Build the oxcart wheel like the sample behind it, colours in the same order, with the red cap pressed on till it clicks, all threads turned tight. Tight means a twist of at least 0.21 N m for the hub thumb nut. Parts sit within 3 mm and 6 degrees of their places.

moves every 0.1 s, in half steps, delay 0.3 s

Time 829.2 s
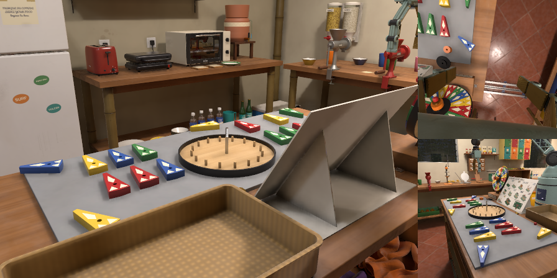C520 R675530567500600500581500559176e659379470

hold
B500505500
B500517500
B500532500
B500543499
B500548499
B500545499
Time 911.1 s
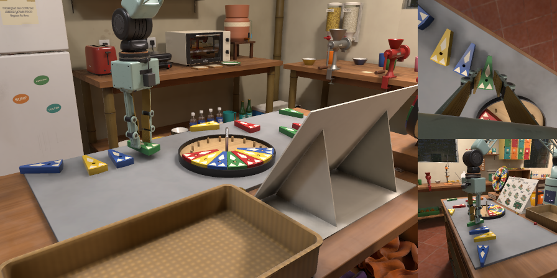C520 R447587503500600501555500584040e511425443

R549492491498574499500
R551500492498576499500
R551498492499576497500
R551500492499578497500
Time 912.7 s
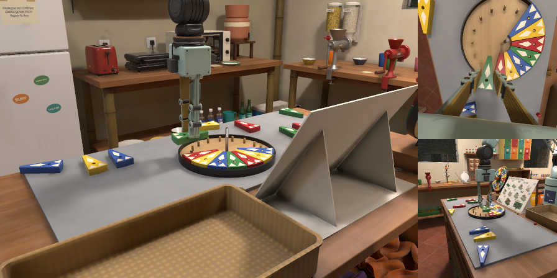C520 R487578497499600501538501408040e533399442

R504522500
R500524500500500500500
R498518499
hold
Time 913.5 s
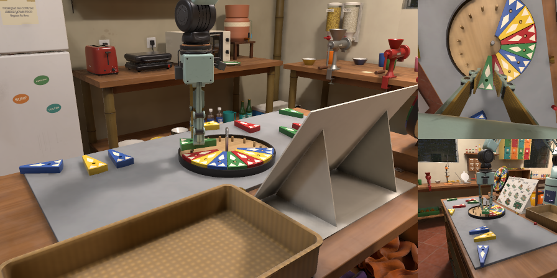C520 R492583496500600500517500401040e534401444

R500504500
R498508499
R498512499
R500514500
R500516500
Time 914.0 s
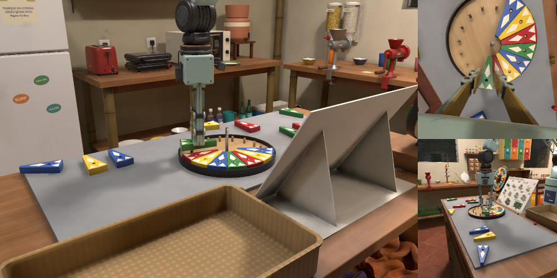C520 R492584496500600500517500401040e534401445

R500516500
R500516500
R500510500
R500504500
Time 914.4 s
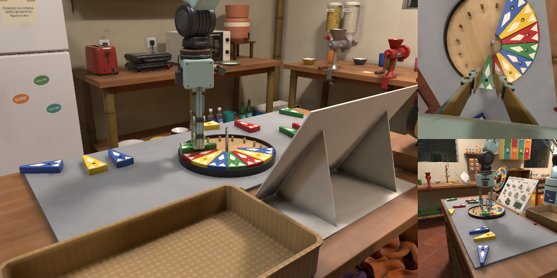C520 R492587496500600500517500401040e533403446

R500502500
hold
R500500500
hold
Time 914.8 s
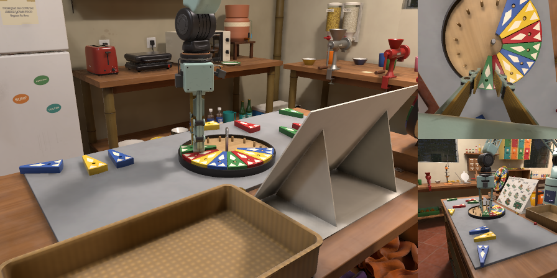C520 R492589496500600500517500401040e532405447

R500500500500500500522
R500500500
hold
hold
R500498500
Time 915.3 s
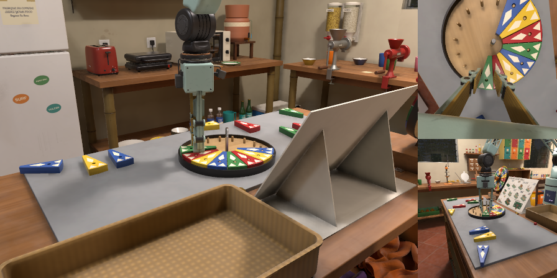C520 R492589496500600500517500401045e532405447

R500490500
R498480499
R492468499
R480462496
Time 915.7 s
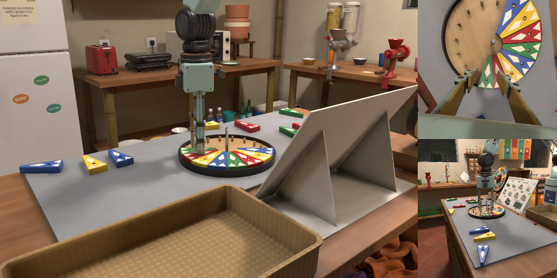C520 R492589496500600500517500401062e532405447

R452472490
R422488486
R395500482
R382500479
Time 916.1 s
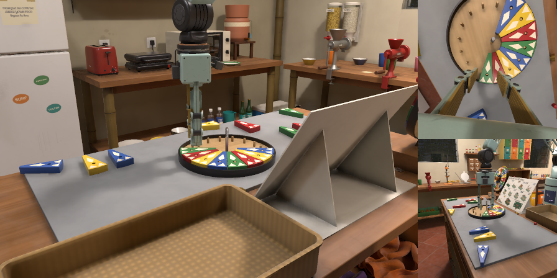C520 R488582495500600500517500401062e533401444

R376500476502498501500
R374502476
R372502475501498503500
R373502477
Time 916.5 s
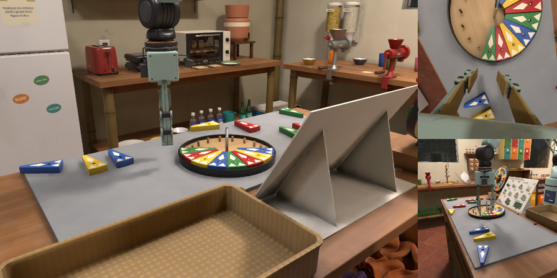C520 R465581491501600500517500401062e522406438

R373502477500498504500
R373500477
R374502476
R373504477500498504500
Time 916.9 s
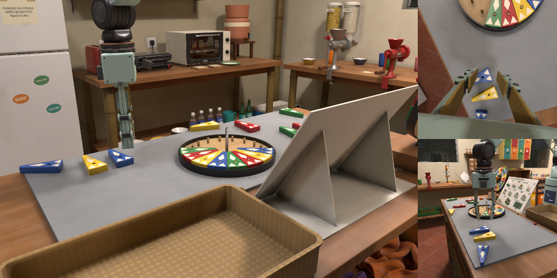C520 R438581486502600500518499402062e508417432

R373502477
R373502477
R380504478502498505500
R389506482
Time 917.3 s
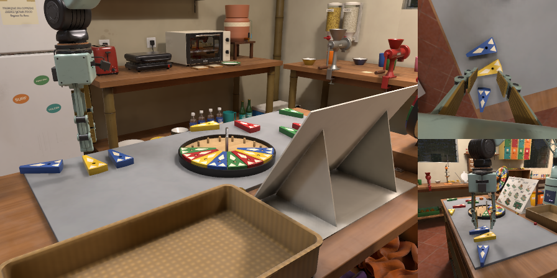C520 R411581480502600499519499402062e494432426

R417514486
R445524493
R473524498
R488516502
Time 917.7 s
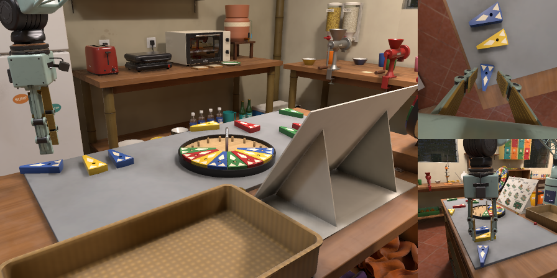C520 R386581475502600500520499402062e482454421

R497508501
hold
hold
hold
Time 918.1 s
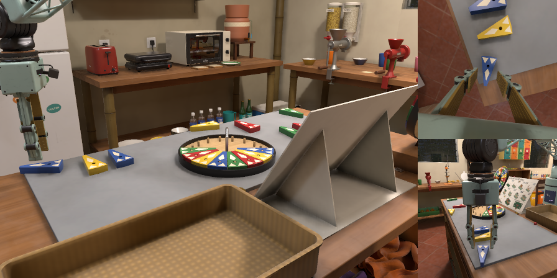C520 R381585474501600500520500402062e478465420

R500502500
R500508500
R500516500
R500524500
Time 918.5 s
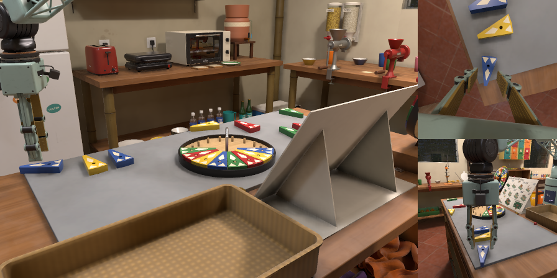C520 R381585474500600500520500402062e479463420

R500528500
R499528502
R499520502
R500510500
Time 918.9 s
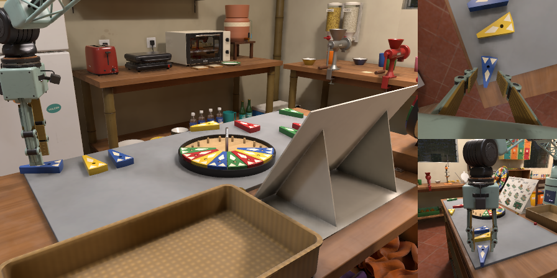C520 R381589474500600500520500402062e478465420

hold
hold
R500500500
R500500500500500500466
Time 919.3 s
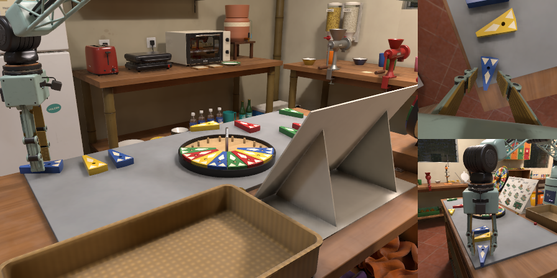C520 R381593475500600500520500402062e478468421

hold
hold
hold
hold
hold
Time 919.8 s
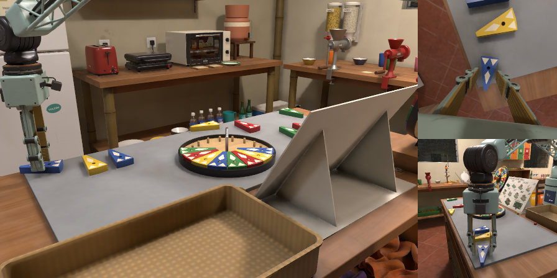C520 R381593475500600500520500402050e478468420

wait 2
R500492500
R502480501500498500500
R508456501500494500500
R519438506500488500500
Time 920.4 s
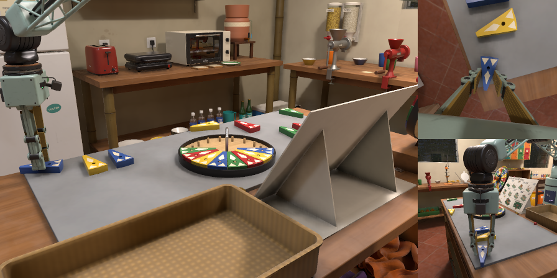C520 R381593475500600500520500402039e478468420

R545436511498470499500
R568452518498452499500
R589474525499440497500
R599488527499434497500
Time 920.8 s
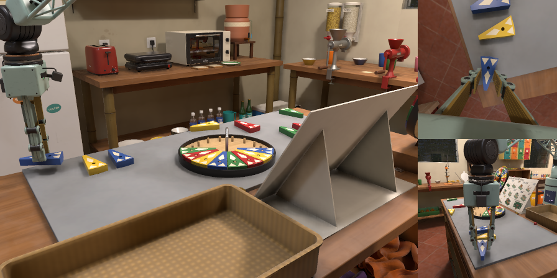C520 R383585475499600501525501403039e480459420

R601498527499430497500
R603498528500430496500
R601498527500430496500
R601500527498430495500
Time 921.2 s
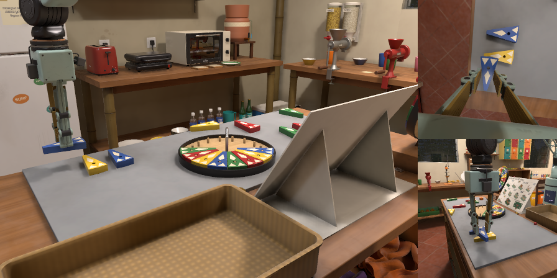C520 R400578480498600501563502423039e490437424

R603500528500430496500
R600500529500430496500
R601498527500430496500
R601500527500430496500
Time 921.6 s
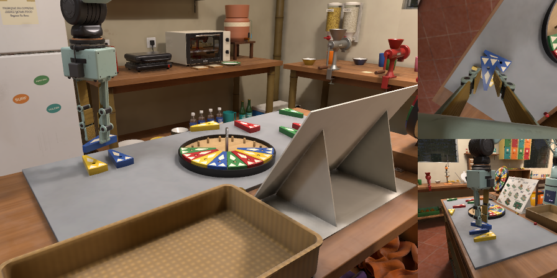C520 R422578486498600500594502466039e501424429

R603500528500430496500
R600498529501430496500
R597500528500432496500
R595500525500432496500
